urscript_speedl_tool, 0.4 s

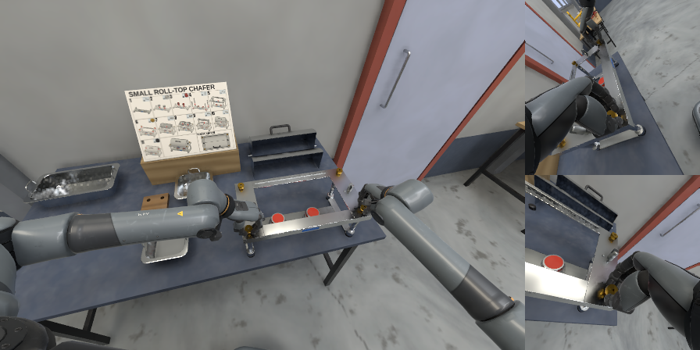R 355 590 425, -1 100 1, 10 -1 99, 16, tips 15 30 123, 25 62 124, 6 63 124, -14 42 57. L -43 589 334, -2 100 0, -93 -2 -36, 15, tips 20 -32 122, 25 -58 122, 6 -70 125, -14 -43 56. Base. Camera 779, 0 71 70, 100 0 0

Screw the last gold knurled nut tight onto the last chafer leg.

speedl(in_tool([0.000, 0.000, 0.000, 0.00, 0.00, 0.00]), a=5) # right
rq_move(254) # right
set_thumb([0.000, 0.000, 0.000]) # right
set_index([0.000, 0.000, 0.000]) # right
set_middle([0.000, 0.000, 0.000]) # right
set_ring([0.000, 0.000, 0.000]) # right
speedl(in_tool([0.004, -0.007, -0.002, 0.01, -0.01, -1.65]), a=5) # left
rq_move(195) # left
set_thumb([-0.006, 0.010, 0.003]) # left
set_index([0.003, -0.018, 0.005]) # left
set_middle([0.000, 0.009, 0.000]) # left
set_ring([0.000, 0.005, 0.015]) # left
set_base([0.000, 0.000, -0.003])
